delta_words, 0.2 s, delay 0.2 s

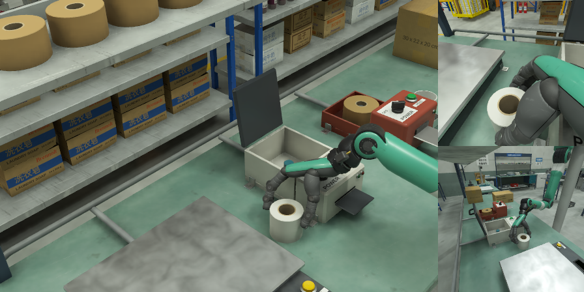R 123 914 1011, -36 83 -42, -75 0 66, 89, tips 22 4 153, 30 112 155, 6 114 154. Camera 913, -3 57 82, 100 5 0

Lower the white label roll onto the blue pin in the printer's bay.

R left 1 down 2 near 1 tipaway 0 close 26t500514500i500488500m500491500
